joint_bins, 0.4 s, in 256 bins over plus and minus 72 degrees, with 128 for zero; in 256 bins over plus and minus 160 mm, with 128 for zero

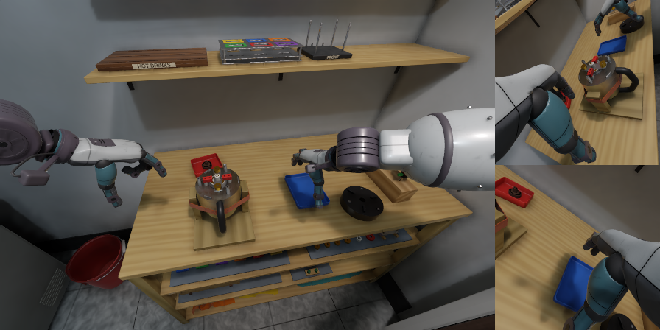R joints 129 71 -120 132 45 -61 75, 598 -282 146, 0 0 -100, 100 0 0, 119, tips 21 -36 139, 30 152 139, 6 152 140. L joints 110 73 -85 128 87 -52 4, 580 203 247, 4 -4 -100, -62 79 -6, 72, tips 22 5 153, 21 -120 154, 8 -54 93. Torso joints 472. Base. Head -10 42. Camera 202 -15 620, 73 -13 -67, -17 -99 0

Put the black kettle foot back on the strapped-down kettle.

126 148 124 120 130 144 104 255 128 128 128 128 128 128 128 128 128 128 128 128 128 128 128 128 153 128 128 128 128 128 128 128 128 128 129 128 128 128 128 128
